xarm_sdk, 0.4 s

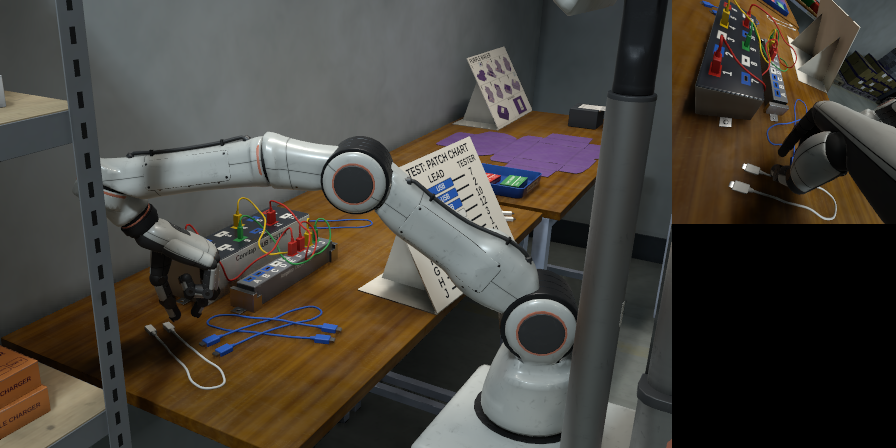R 655 164 932, 2 5 -100, -52 -85 -5, 6, tips 21 47 177, 22 86 178, 9 62 105, -14 57 94, -30 56 85. Base. Camera -224 1035 1560, 50 -79 -36, -84 -54 1
arm.set_servo_cartesian([654.8, 163.7, 931.6, -177.1, 0.3, -31.5])
arm.set_gripper_position(39)
arm.move_thumb(21.4, 46.6, 176.6)
arm.move_index(22.2, 85.9, 178.0)
arm.move_middle(8.9, 62.3, 105.4)
arm.move_ring(-13.9, 56.8, 93.9)
arm.move_little(-30.0, 55.5, 84.7)
base.move(0.0, 0.0, 0.0)

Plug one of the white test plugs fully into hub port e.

arm.set_servo_cartesian([657.2, 163.3, 929.8, -177.8, 0.4, -32.0])
arm.set_gripper_position(41)
arm.move_thumb(21.4, 46.5, 176.6)
arm.move_index(21.6, 86.4, 178.1)
arm.move_middle(8.9, 61.9, 105.2)
arm.move_ring(-14.0, 56.8, 94.0)
arm.move_little(-29.6, 55.6, 84.7)
